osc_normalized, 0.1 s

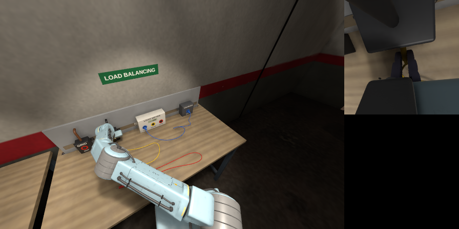R 648 480 59, 44 13 -89, 29 -96 0, 11. Base. Camera 23 166 745, 75 -17 -64, -22 -98 0

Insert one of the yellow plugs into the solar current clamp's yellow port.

[0.000, 0.000, 0.000, 0.000, 0.000, 0.000, 1.00, 0.000, 0.000, 0.000]
